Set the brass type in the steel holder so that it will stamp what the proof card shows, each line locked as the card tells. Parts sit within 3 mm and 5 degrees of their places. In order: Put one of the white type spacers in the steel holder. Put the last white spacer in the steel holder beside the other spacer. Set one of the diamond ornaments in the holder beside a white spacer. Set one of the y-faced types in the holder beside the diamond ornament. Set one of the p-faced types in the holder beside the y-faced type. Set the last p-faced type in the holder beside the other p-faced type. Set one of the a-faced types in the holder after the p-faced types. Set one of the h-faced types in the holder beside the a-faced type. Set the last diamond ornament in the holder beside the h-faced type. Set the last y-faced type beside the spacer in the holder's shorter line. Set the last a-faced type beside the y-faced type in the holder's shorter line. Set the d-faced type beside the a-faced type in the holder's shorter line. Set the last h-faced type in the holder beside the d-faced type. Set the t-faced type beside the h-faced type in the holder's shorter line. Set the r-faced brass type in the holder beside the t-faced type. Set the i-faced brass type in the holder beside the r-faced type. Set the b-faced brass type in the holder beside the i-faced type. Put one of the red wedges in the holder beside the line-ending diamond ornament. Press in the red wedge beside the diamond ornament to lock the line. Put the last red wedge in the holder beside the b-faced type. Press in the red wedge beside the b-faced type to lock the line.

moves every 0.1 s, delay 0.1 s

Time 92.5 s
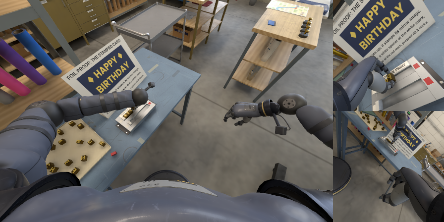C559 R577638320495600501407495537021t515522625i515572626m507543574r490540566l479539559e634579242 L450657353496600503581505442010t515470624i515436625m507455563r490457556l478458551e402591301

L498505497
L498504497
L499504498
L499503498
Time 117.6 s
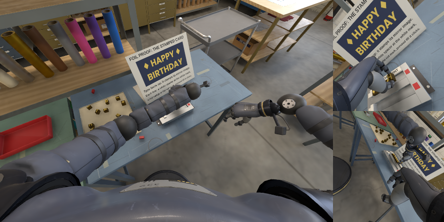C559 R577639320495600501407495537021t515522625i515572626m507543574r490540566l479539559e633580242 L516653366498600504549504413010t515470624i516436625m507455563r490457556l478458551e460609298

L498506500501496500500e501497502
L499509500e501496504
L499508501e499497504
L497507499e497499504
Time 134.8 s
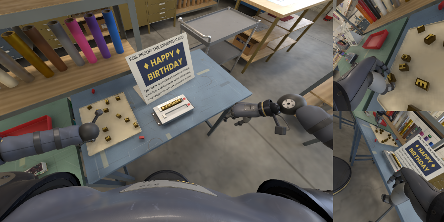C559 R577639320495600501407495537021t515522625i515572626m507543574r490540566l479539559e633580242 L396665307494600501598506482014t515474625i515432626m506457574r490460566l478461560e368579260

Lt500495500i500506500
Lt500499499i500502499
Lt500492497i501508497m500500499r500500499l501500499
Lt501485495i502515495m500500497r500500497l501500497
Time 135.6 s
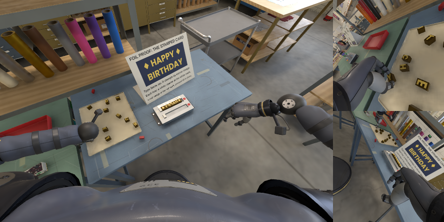C559 R577639320495600501407495537021t515522625i515572626m507543574r490540566l479539559e634580242 L396661307494600501598506482009t515471624i515436625m507456571r490460562l479461556e367576259

L506467502500501500500m500500497r500500497l500500498
L518477506500505500500
L534488512500508500500m500500497r500499497l500499498
L549496518499512500500
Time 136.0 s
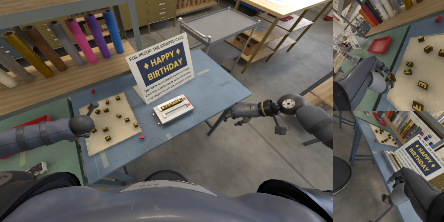C559 R577639320495600501407495537021t515522625i515572626m507543574r490540566l479539559e634580242 L402649309495600501597506477009t515471624i515436625m507456568r490460559l479460554e367577262

L559499521499514500500m500500497r500499498l500499498
L563500522500515500500e534535540
L564500522500515500500m500499498r499499498l500499499e538528543
L564500522500515500500e541516548
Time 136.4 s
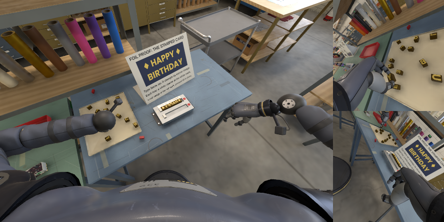C559 R577639320495600501407495537021t515522625i515572626m507543574r490540566l479539559e634580242 L427648318495600501591505458009t515471624i515436625m507456564r490459557l478459552e381591279

L564500522501516500500e543505550
L563500522501516500500e545503545
L563499522500515499500e547506536
L563499522500515499500e548506530
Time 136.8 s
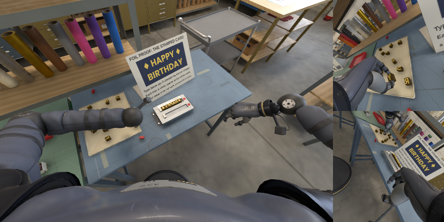C559 R577639320495600501407495537021t515522625i515572626m507543574r490540566l479539559e633580242 L454649327495600503578506438010t515471624i515436625m507455564r490458556l478458551e401594298

L563499522500516499500e549504526
L563500521500516500500e550501523
L563500521500515500500e549499520
L558504520500514499500e545498515
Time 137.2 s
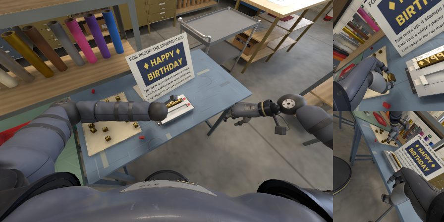C559 R577639320495600501407495537021t515522625i515572626m507543574r490540566l479539559e634580242 L481649337495600503562506422010t515471624i515436625m507455564r490458556l478458551e423595308

L549509517500512499500e538500509
L532513511501508499500e526502503
L516515506501504499500
L504514502
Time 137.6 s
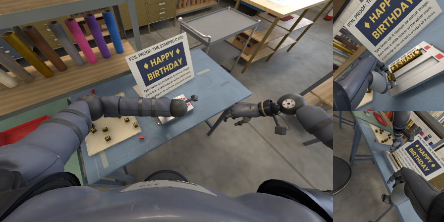C559 R577639320495600501407495537021t515522625i515572626m507543574r490540566l479539559e633580242 L499653344496600504550506414010t515471624i515436625m507455564r490458556l478458551e435595311

L500511500
L499506499
hold
hold
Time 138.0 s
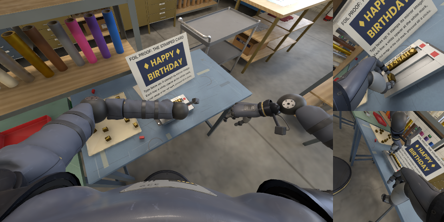C559 R577639320495600501407495537021t515522625i515572626m507543574r490540566l479539559e633580242 L500657344497600504549505413010t515471624i515436625m507455564r490458556l478458551e435597310

hold
hold
L500501500
L500503499500499500500
L499503498
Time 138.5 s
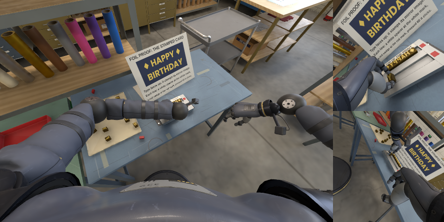C559 R577639320495600501407495537021t515522625i515572626m507543574r490540566l479539559e633580242 L500657344497600504550505414010t515471624i515436625m507455564r490458556l478458551e435597310

L498503498500499500500
L497504498
L497505499
L498504499
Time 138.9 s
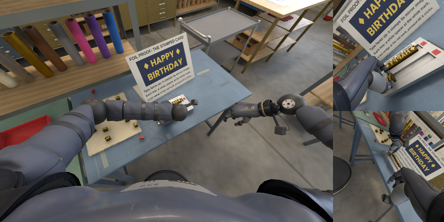C559 R577639320495600501407495537021t515522625i515572626m507543574r490540566l479539559e633580242 L499659343497600504551505414010t515471624i515436625m507455564r490458556l478458551e435598309

L499502499
L499501499
L500501499
L500501500
hold
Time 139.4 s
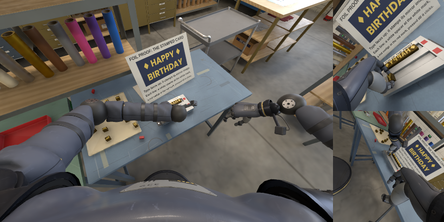C559 R577639320495600501407495537021t515522625i515572626m507543574r490540566l479539559e633580242 L499660343497600504551505414010t515471624i515436625m507455564r490458556l478458551e435599309

hold
Lt501491498i501509498
Lt500501500i500501500
Lt500502500i500499500
Lt500503500i500498500
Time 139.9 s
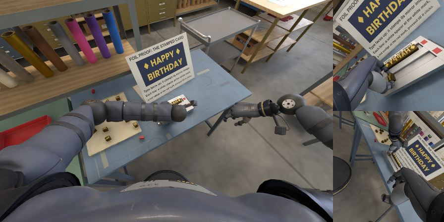C559 R577639320495600501407495537021t515522625i515572626m507543574r490540566l479539559e633580242 L499660343497600504551505414012t515472624i515434626m507455564r490458556l478458551e435599309

Lt500504500i500497499
L500501499t500507500i500495499m500500502r500501502l500501502
Lt500507500i500495500m500501506r501503503l500501504
Lt500507501m500502507r500501506l500501503
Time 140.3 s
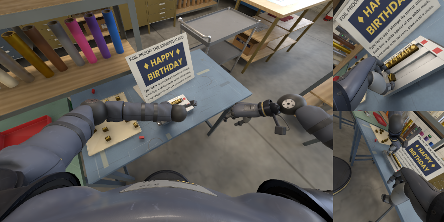C559 R577639320495600501407495537021t515522625i515572626m507543574r490540566l479539559e633580242 L499660343497600504551505414018t515476624i515429625m507456566r490460558l478459553e435599309

L500495500t500506501m499501507r500500504l501501505
L500485500t501506501m499500505r500501503
L499477500t500501500m500500502r500500502l501501504
L497476500500501500500t500498500m500499502r500500502l500500502e494488507
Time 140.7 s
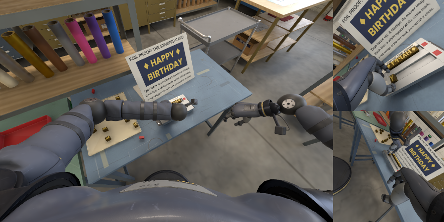C559 R577639320495600501407495537021t515522625i515572626m507543574r490540566l479539559e633580242 L499655343497600504551505414024t515481625i515428625m506457573r490461563l479461558e434597310

L488480502500507500500t500497500r500500502
L473488504500515500500r500500502l500500501
L457495506500523500500
L443499507499530500500r500499501e421470484
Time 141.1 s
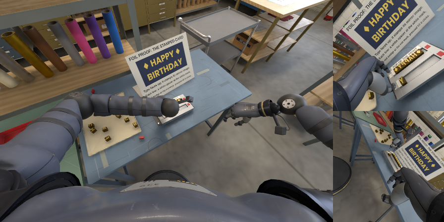C559 R577639320495600501407495537021t515522625i515572626m507543574r490540566l479539559e633580242 L488649344498600505532505405021t515479625i515428625m506456574r490460565l478461560e417590310

L435499508499535500500e414462472
L433499507500537500500e417460460
L433500507500537499500e429460453
L434500507499537499500e443459453
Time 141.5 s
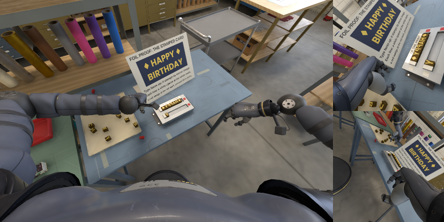C559 R577639320495600501407495537021t515522625i515572626m507543574r490540566l479539559e634580242 L461649347500600505480505402021t515478625i515428625m506456574r490460566l478461560e384573295

L444499507500531499500e463466464
L463499506500520499500
L477500504500513499500
L482500503500510500500
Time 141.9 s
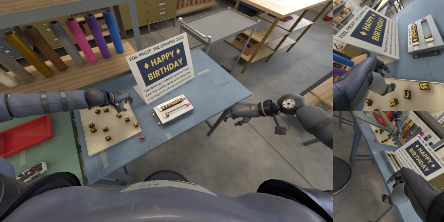C559 R577639320495600501407495537021t515522625i515572626m507543574r490540566l479539559e634580242 L443648349502600504448505415021t515478625i515428625m506456574r490460566l478461560e374562284

L482500503500510500500
L482500502500510500500
L483501501499510500500
Re500500500 L483500502499510500500e506474511
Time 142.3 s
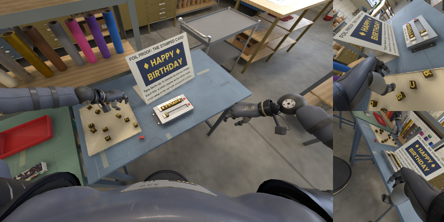C559 R577639320495600501407495537021t515522625i515572626m507543574r490540566l479539559e634580242 L436649350503600503436505424021t515478625i515428625m506456574r490460566l478461560e373554285

L483499504500508501500e504483505
L486500503500506501500e499498498
L489501501500507500500e495508492
L489500501500507499500
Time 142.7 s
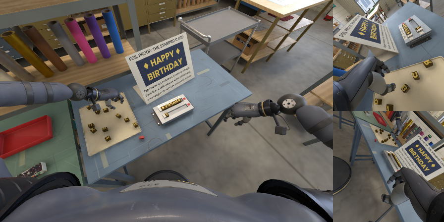C559 R577639320495600501407495537021t515522625i515572626m507543574r490540566l479539559e633580242 L429649351503600504428504431021t515478625i515428625m506456574r490460566l478461560e373552284

L488500501500507499500
L488500501500507500500
L488500501500507500500
L489499501500507500500
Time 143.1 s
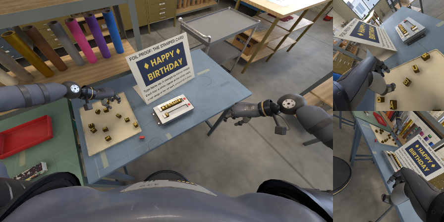C559 R577639320495600501407495537021t515522625i515572626m507543574r490540566l479539559e634580242 L424649352504600503421505439021t515478625i515428625m506456574r490460566l478461560e371558280

L488499501500506500500
L488500502500506500500
L485502502500508500500
L472506504500516500500
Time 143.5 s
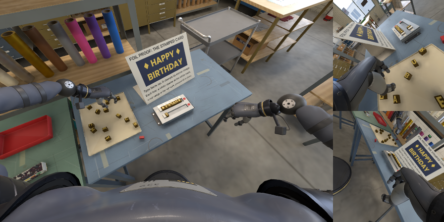C559 R577639320495600501407495537021t515522625i515572626m507543574r490540566l479539559e634580242 L419649352504600503415505447021t515478625i515428625m506456574r490460566l478461560e370560279

L461510505500522500500
L469514504500518500500
L483517502500510500500
L494515501500504500500
